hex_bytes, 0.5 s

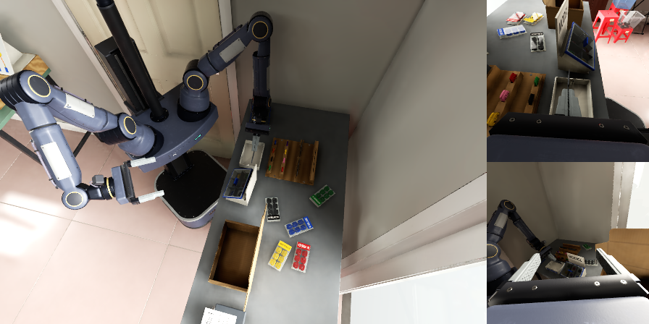R -308 738 376, 92 16 35, 34 12 -93, 110. L 13 1055 675, -17 65 -74, -97 0 23, 1. Base. Camera 1131, -3 87 50, 100 4 0

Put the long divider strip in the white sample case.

8008008008008008000007C486E83580E7E4807FFF800800800
